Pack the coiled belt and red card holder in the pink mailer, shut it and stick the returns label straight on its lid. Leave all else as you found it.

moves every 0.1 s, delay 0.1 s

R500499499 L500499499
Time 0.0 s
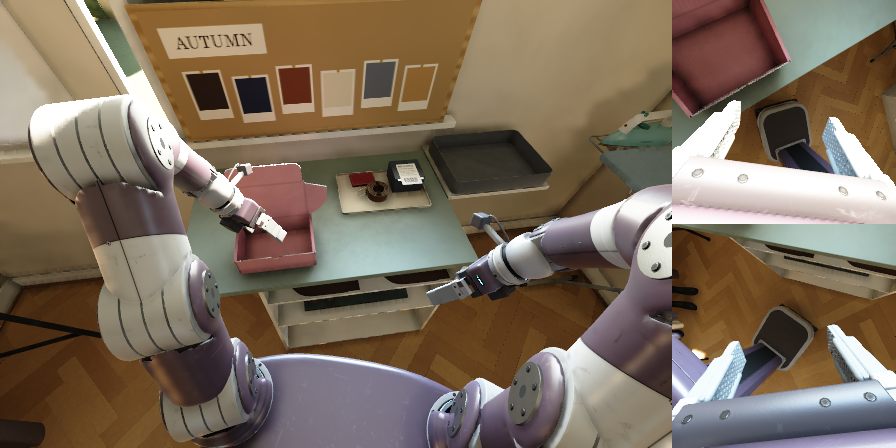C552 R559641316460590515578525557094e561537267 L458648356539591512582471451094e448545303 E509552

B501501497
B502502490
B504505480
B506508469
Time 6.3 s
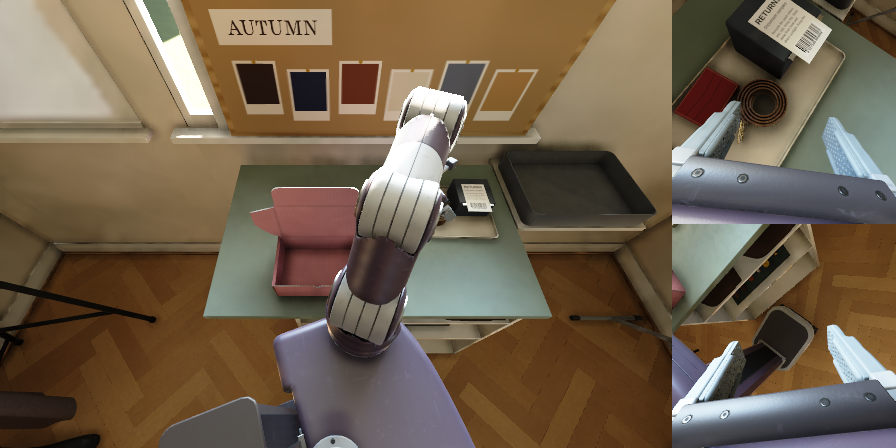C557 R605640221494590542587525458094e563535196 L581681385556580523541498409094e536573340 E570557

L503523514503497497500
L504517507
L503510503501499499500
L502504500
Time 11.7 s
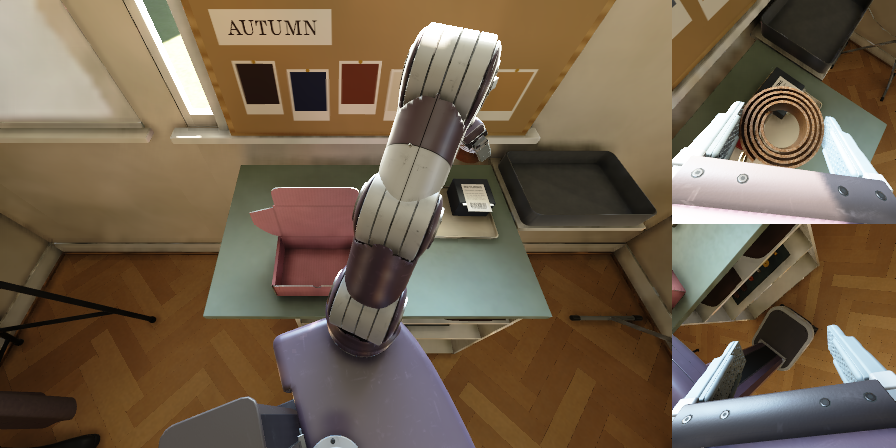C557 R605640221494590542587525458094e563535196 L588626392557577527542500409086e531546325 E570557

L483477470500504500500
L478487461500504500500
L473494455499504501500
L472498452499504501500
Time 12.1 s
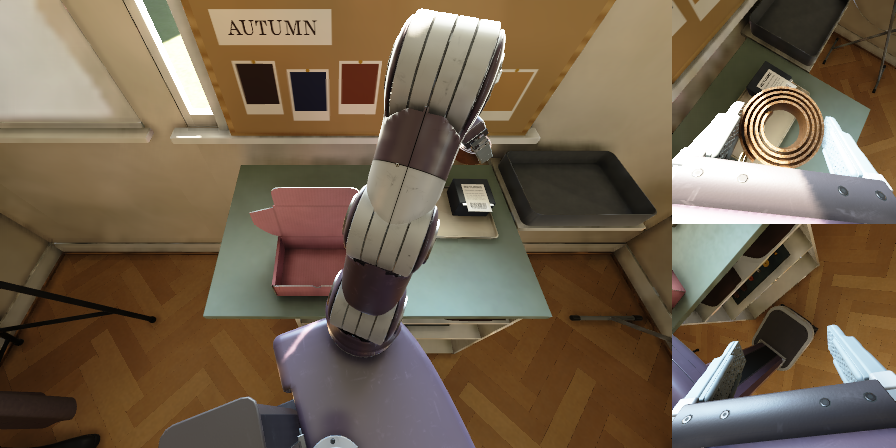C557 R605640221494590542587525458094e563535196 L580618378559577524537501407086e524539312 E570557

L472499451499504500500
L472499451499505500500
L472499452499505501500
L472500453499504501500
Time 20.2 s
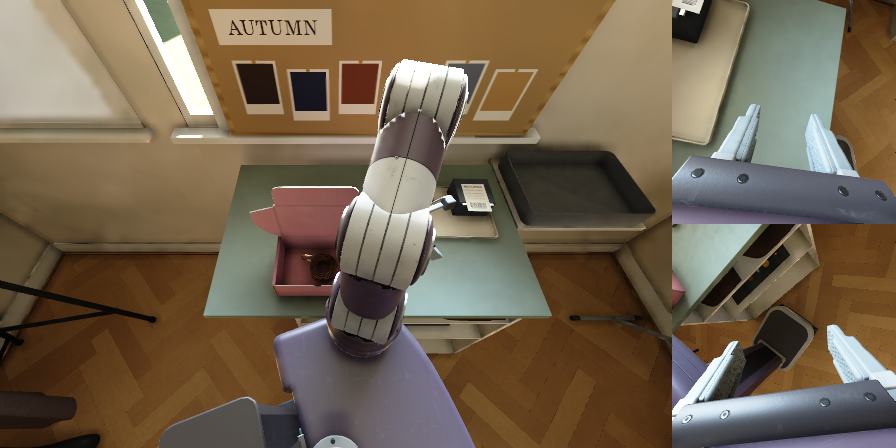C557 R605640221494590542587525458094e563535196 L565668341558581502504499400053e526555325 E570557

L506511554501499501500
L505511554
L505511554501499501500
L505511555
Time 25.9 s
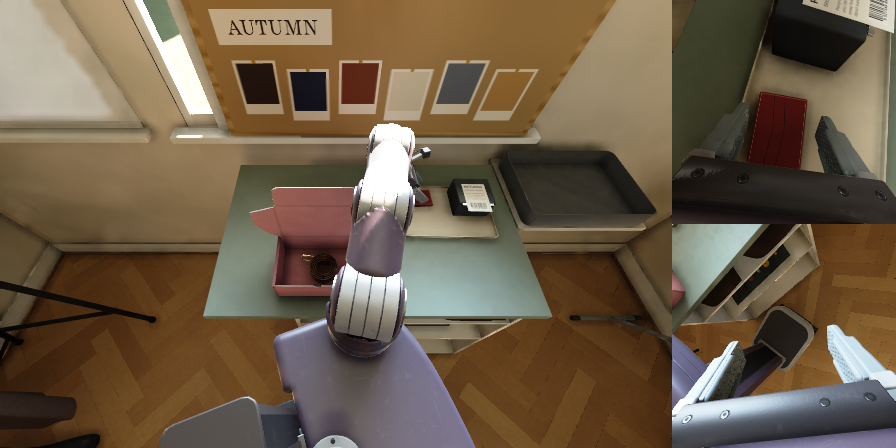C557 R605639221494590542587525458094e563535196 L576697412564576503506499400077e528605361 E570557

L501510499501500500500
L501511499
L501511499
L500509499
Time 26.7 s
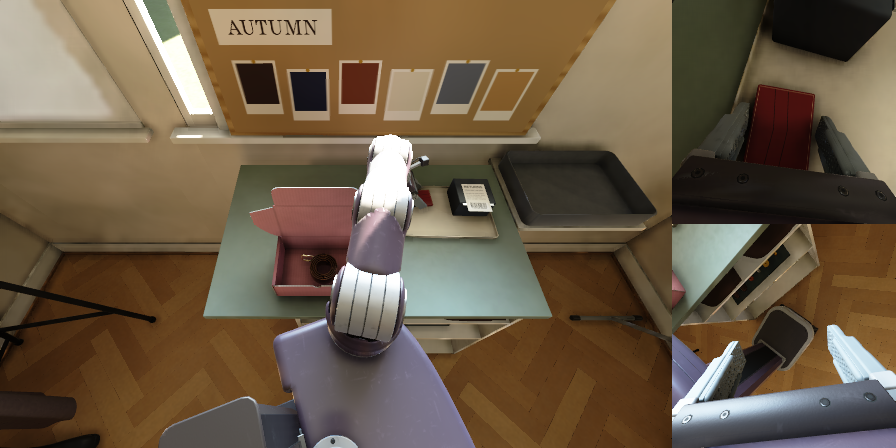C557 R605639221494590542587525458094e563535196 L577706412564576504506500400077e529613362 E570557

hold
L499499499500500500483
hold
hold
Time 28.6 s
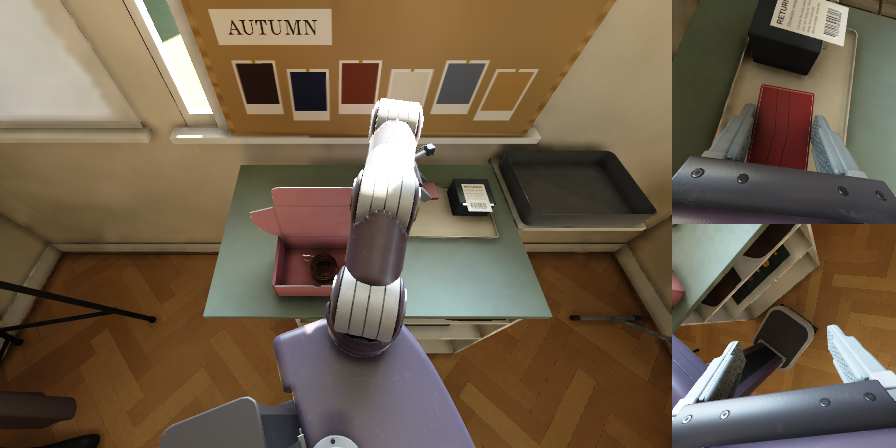C557 R605639221494590542587525458094e563535196 L573683400564576505506501400064e527585355 E570557

L492470461499502500500
L493478457
L494487453
L494494450
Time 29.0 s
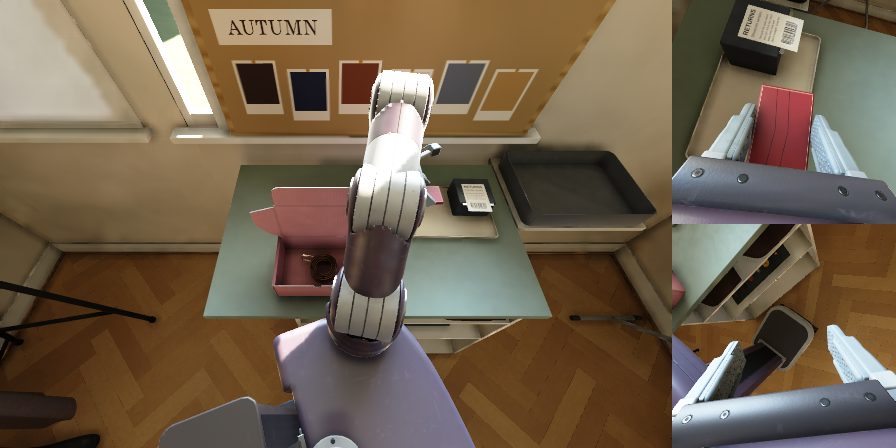C557 R605639221494590542587525458094e563535196 L570670384564576504505501400064e525568346 E570557

L495497447e500483480
L496498446e501486481
L495500446e501488481
L495500447499502501500
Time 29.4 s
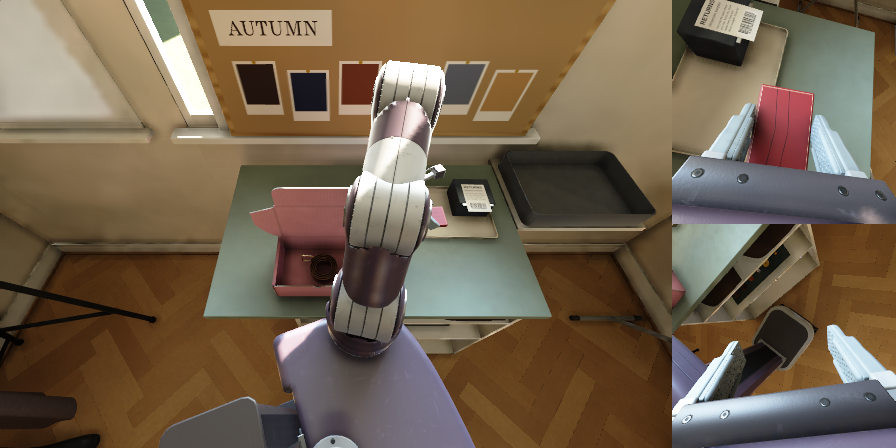C557 R605640221494590542587525458094e564536196 L568669363564576504505501400064e525561336 E570557

L494499449
L491500452500501500500
L484502461
L475503471
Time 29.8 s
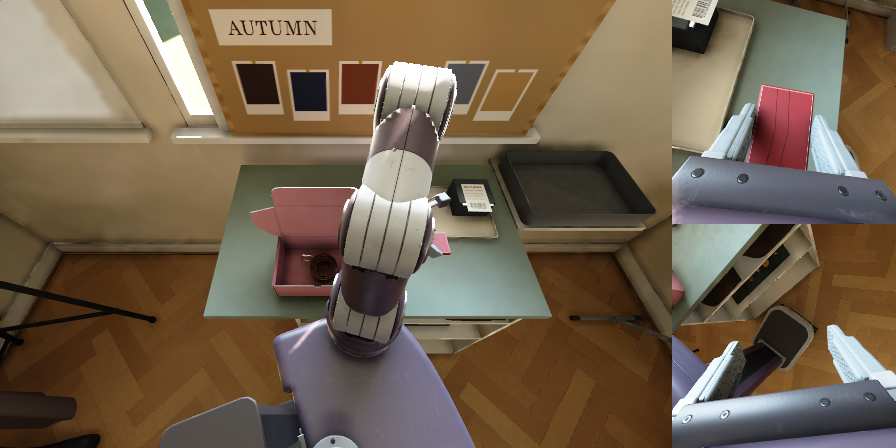C557 R605640221494590542587525458094e563535196 L565669341564577503504501400064e524557327 E570557

L464504484499501500500
L456506494
L451507501
L449508503
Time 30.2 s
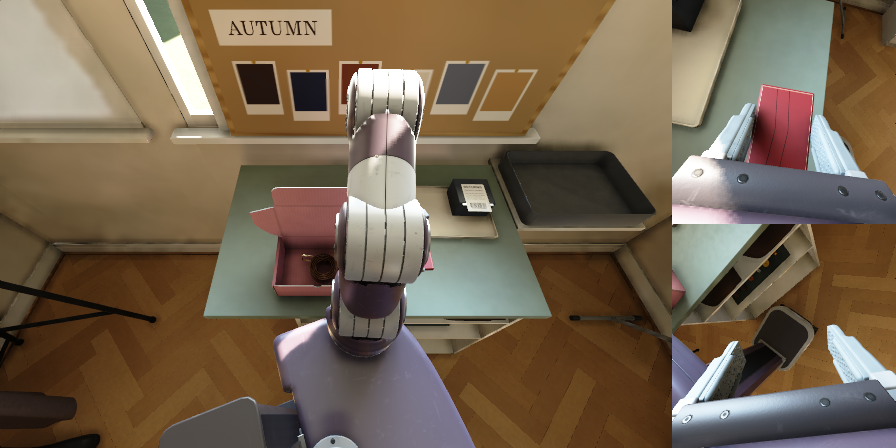C557 R605640221494590542587525458094e564536196 L551671334564576502503501400064e513558328 E570557

L449508504500501500500
L449508504
L448508504
L449508504
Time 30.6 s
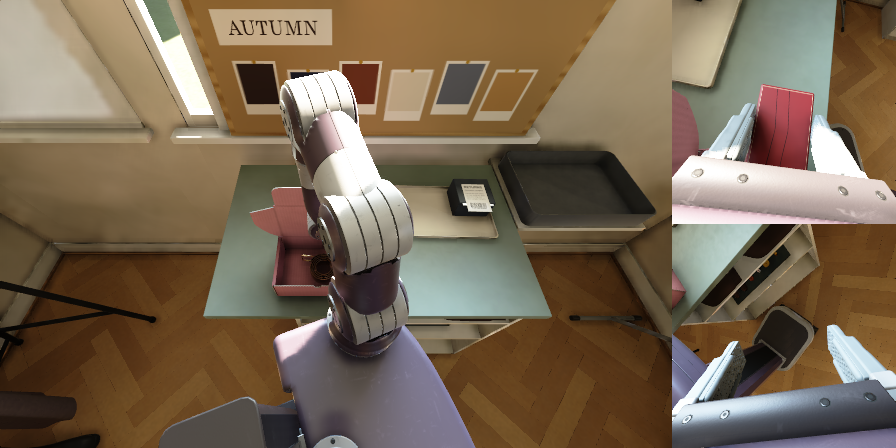C557 R605640221494590542587525458094e564535196 L529674335565576502502501400064e492562330 E570557

L448508504
L448508504500501501500
L448508504
L449508504
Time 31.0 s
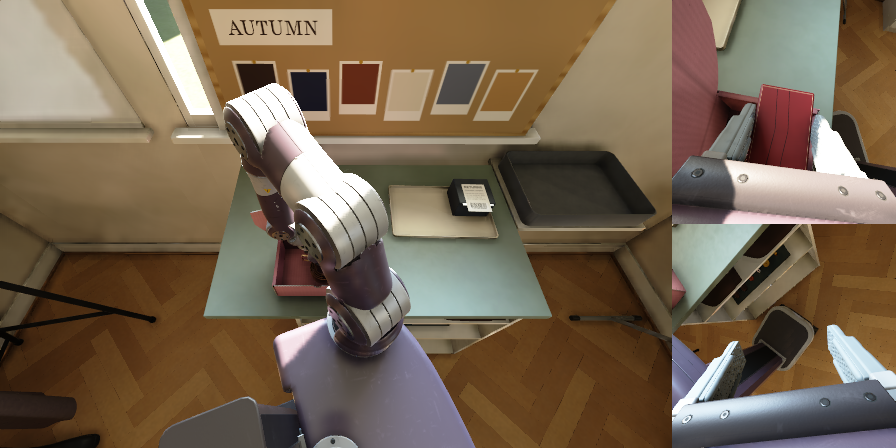C557 R605640221494590542587525458094e564535196 L507677336565576502502501400064e476566328 E570557

L454507503
L461506503
L472504502
L482503501
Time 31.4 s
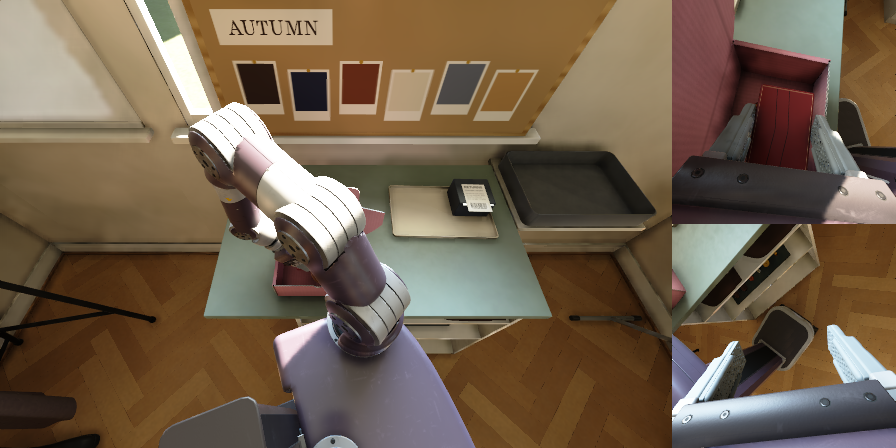C557 R605640221494590542587525458094e564535196 L487680338565576502502501400064e465571324 E570557

L491501500
hold
L500499499500501501500
hold
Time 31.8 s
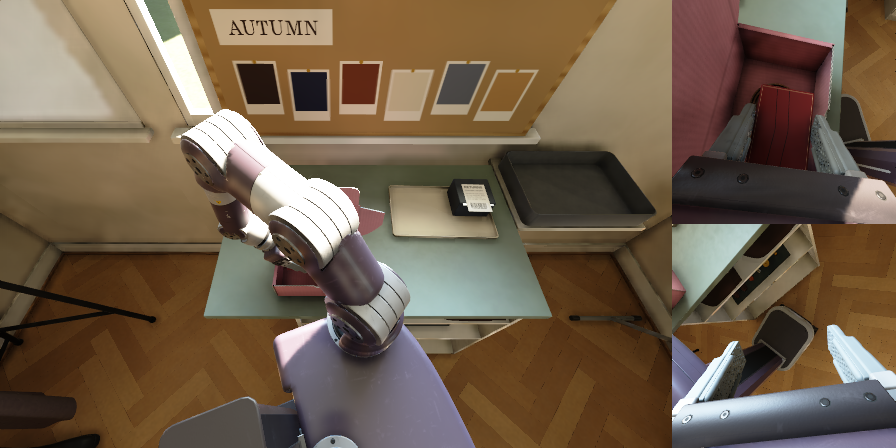C557 R605640221494590542587525458094e564535196 L482681338564577501502501400064e463572324 E570557

L501499500500500500500
L501500500
L503502501
L507505502
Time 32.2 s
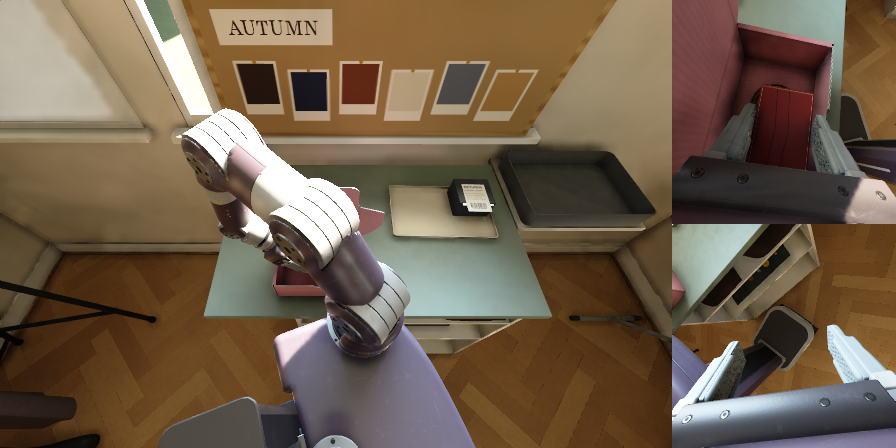C557 R605640221494590542587525458094e564535196 L482681338564577501501500400064e463572324 E570557

L513510503
L517514505500501500500
L519518506
L519519505
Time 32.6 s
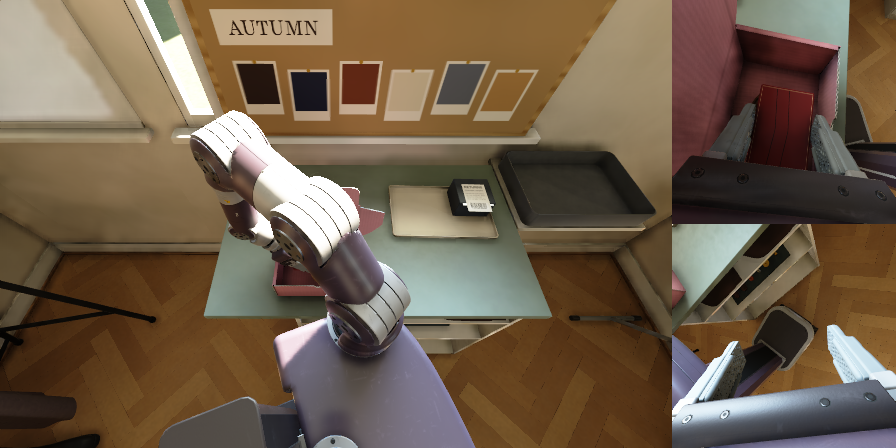C557 R605640221494590542587525458094e564535196 L487686340564577500500500400064e464575328 E570557

L515517503500500500500
L510514502
L506512500
L502509499
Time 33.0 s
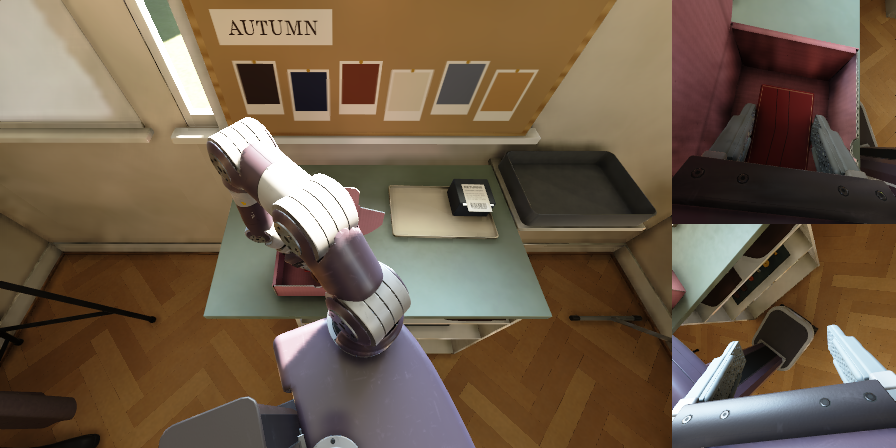C557 R605640221494590542587525458094e564535196 L494694342564576499499500400064e465582333 E570557

L500506499
L500503499
L501501499
L501500500500500500521
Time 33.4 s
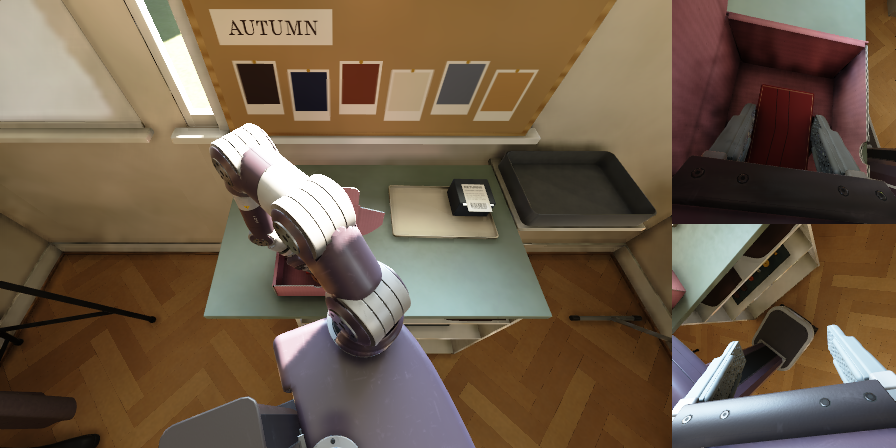C557 R605640221494590542587525458094e564535196 L494697342564577500500500400064e465585334 E570557

hold
hold
L500499499
hold
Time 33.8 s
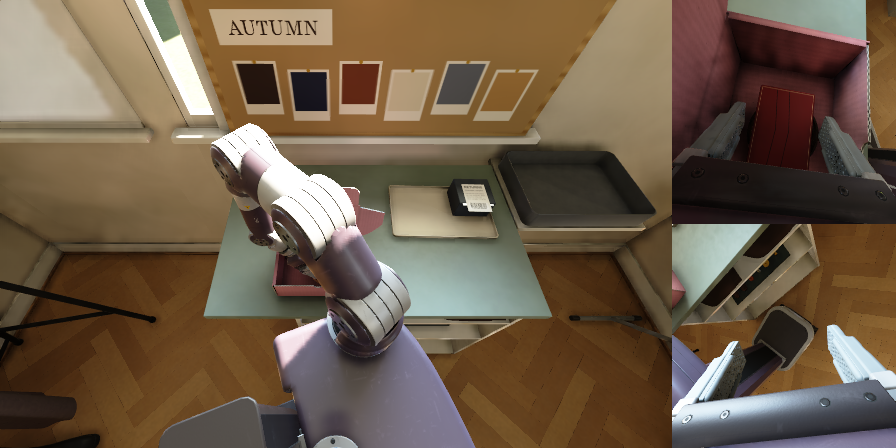C557 R605640221494590542587525458094e564535196 L494697342564576500500500400085e465585334 E570557

hold
hold
hold
L502500499
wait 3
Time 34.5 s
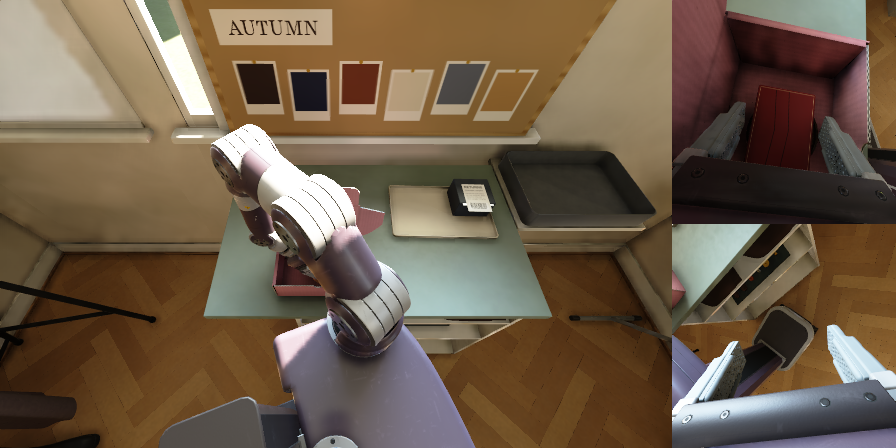C557 R605640221494590542587525458094e564535196 L494697342564577500500500400085e465585334 E570557

R506501501501499499460 L499495500
R513502503502498498460 L496489499
R522503506503497496467 L491481497
R531504509503496495500 L486475495
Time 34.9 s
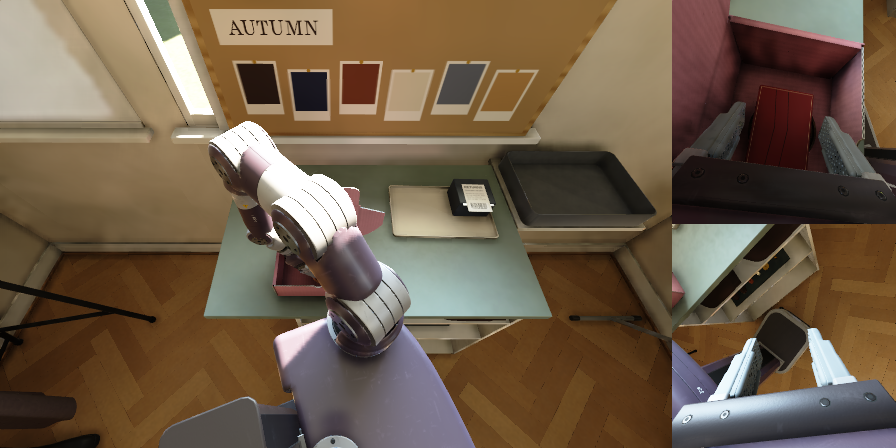C557 R609640222495590544589524461051e566536196 L493694342564577500500500400085e465584333 E570557

R539505512504495493500 L487471491500501500500
R544505513506494492500 L491469486500503500500
R546506514506493491500 L502469482500505501500
R547506514506493490500 L514471479500506501500
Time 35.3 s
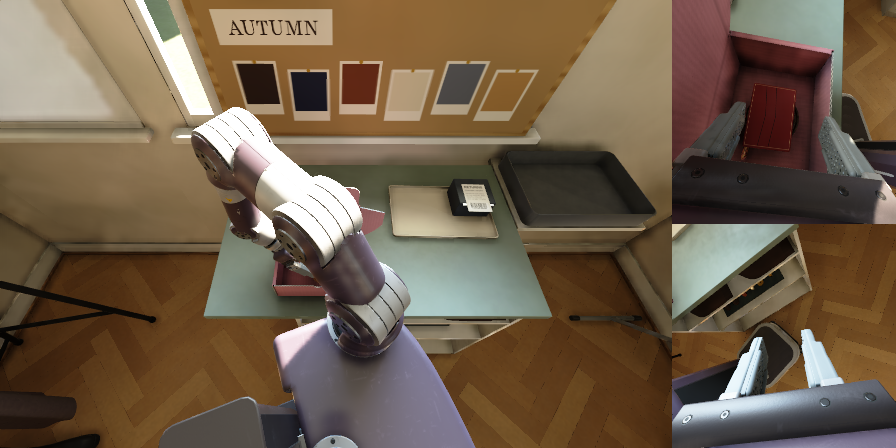C557 R626642228500587550594518470040e578541197 L488682337564577499497501400085e465573326 E570557

R547506514506494490500 L528473481500507501500
R546505514505494491500 L538474485500508501500
R541505513504495491500 L543473491500509501500
R535504511504496492500 L544472496500509501500
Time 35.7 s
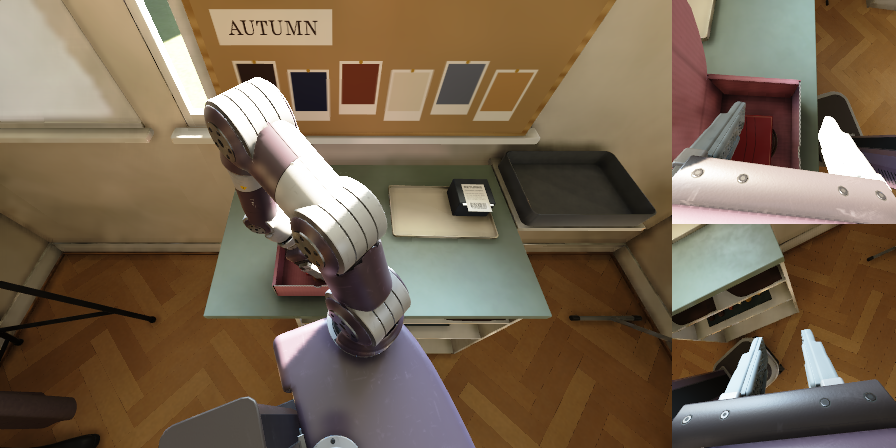C557 R645645235505583556598507481040e592548199 L500670330561579492487501401085e475560322 E570557

R525502508503497494500 L544472497500509501500
R516501504502499496500 L544472497500509500500
R508500501 L543472498500508499500
R502499500501500499500 L544472497500508499500
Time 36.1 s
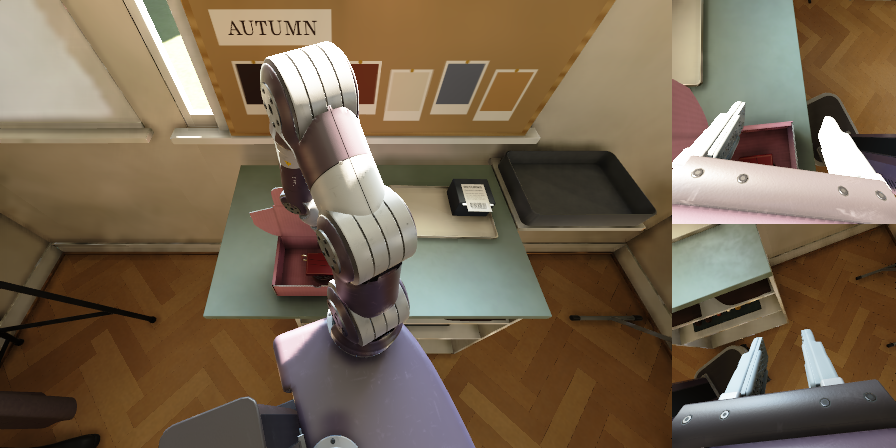C557 R654646238508580559599501485040e598554200 L517660330558580485475500403085e493548319 E570557

L545474496501508500500
L546477495500509499500
L547483492500509499500
L547488490500508499460
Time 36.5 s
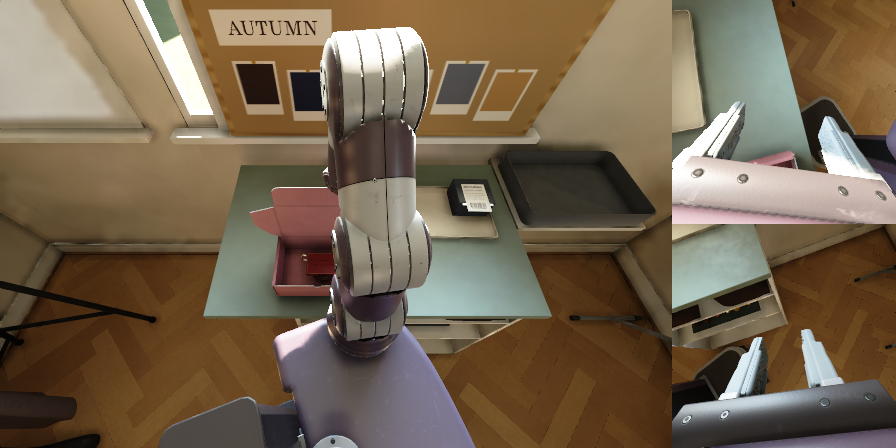C557 R654646238509580560599500485040e598554200 L539648328554581477461500408085e509541311 E570557

L548493487500508499460
L549497485500508499460
L549498484500508498489
L549499485500508498500
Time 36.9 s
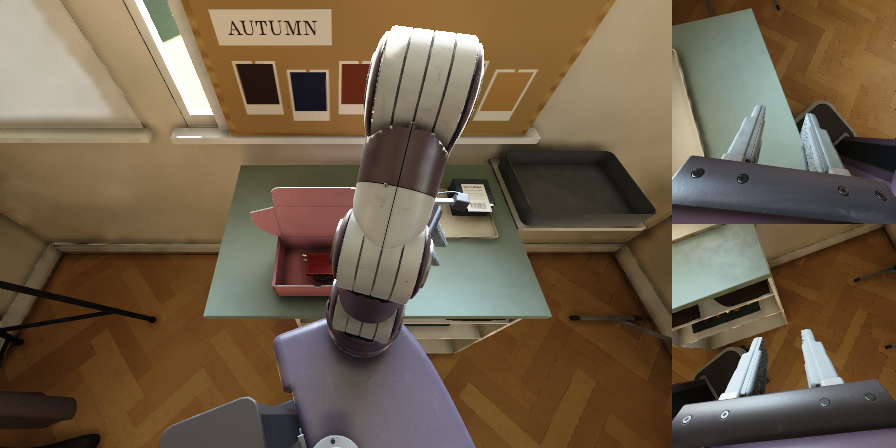C557 R654646238509580559599500485040e598554200 L560646322550581471450500413041e519539308 E570557

L550499484499508498500
L549499484499508498500
L543498486499507498500
L536498488500506498500
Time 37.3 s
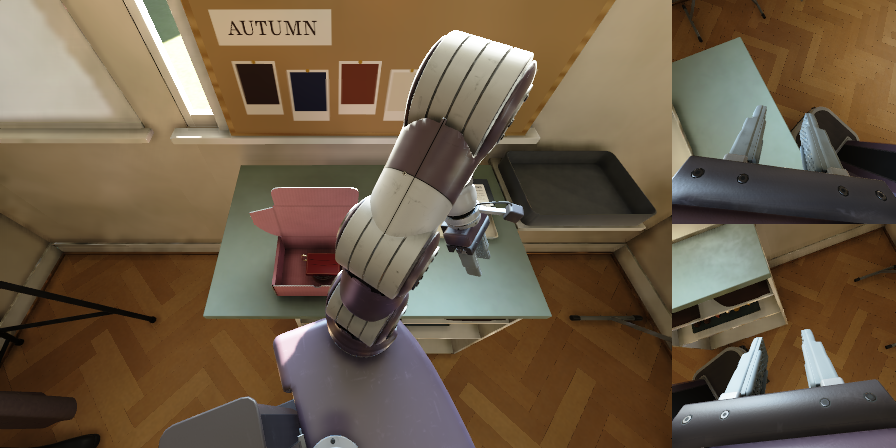C557 R654646238509580559599500485040e598554200 L582646316547581464440499420041e530541308 E570557

L526499491500505499500
L517499494500503499500
L509499497
hold
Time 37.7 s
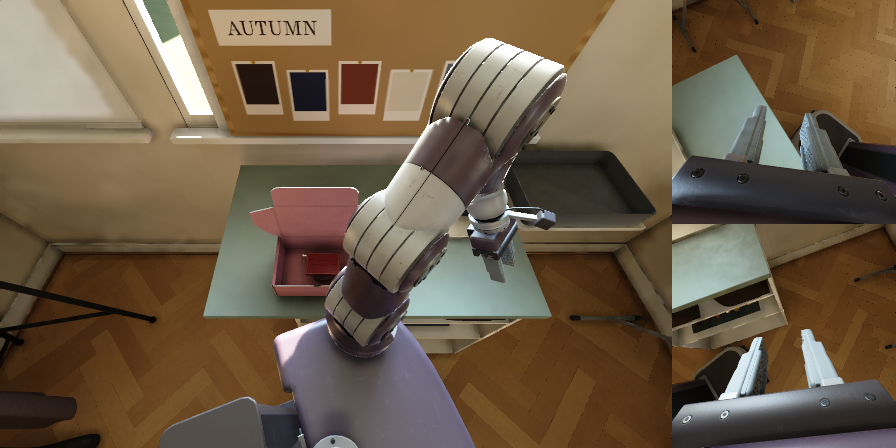C557 R654646238509580560599500485040e598554200 L592646313545580461435500424041e537543309 E570557

hold
hold
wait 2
R498498499 L498499500
hold
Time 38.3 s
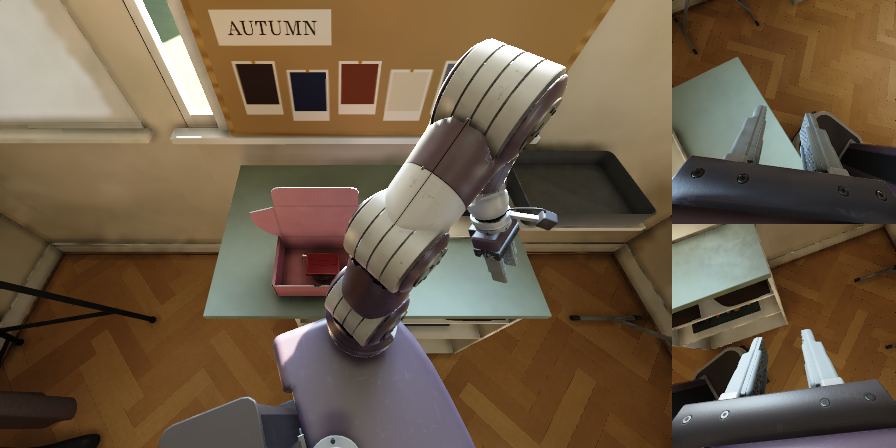C557 R654646238509580560599500485040e598554200 L592646313546580461435500424041e537543309 E570557

L498499500
hold
L499500500
B500500501
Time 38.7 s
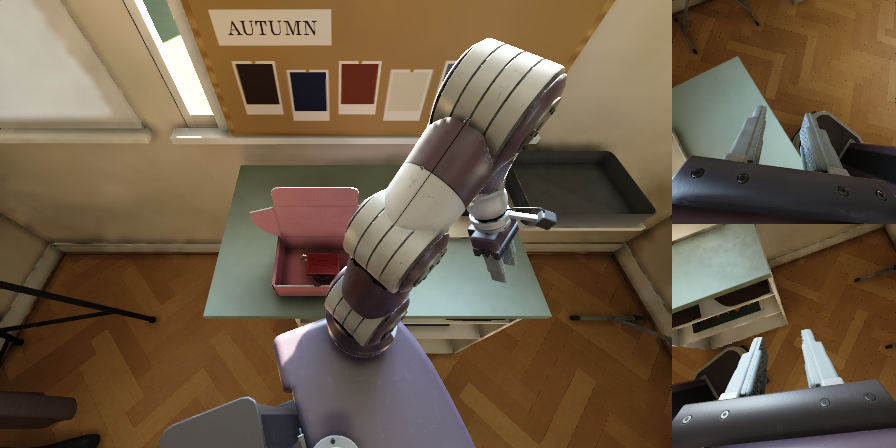C557 R654646238509580560599500485040e598554199 L592646313546580461435500424041e537543309 E570557

B498500507
B495499518
B492498532
B489497544
